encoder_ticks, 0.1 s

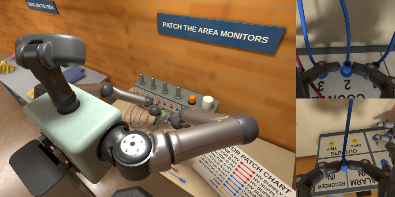R joints 88 43 -123 114 -37 -45 58, 557 -182 203, 58 5 -82, 0 100 6, 8, tips 0 -17 129, 23 78 145, 0 10 131, -23 77 145. L joints 58 13 -97 64 -34 -45 26, 652 50 62, 54 4 -84, 7 99 9, 17, tips 0 19 129, 23 -97 134, 0 -16 130, -23 -97 134. Torso joints 927. Base. Camera -66 -435 1071, 55 48 -68, 59 -80 -9
3045,2532,649,3349,1631,1531,2703,8,0,-17,129,23,78,145,0,10,131,-23,77,145,2708,2195,939,2775,1663,1538,2347,17,0,19,129,23,-97,134,0,-16,130,-23,-97,134,927,0,0,2048

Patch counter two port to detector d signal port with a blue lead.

3046,2532,649,3349,1631,1531,2703,0,0,-8,123,23,78,145,0,-2,124,-23,77,145,2701,2188,944,2774,1658,1523,2358,23,0,21,129,23,-103,129,0,-20,131,-23,-102,130,927,0,0,2048
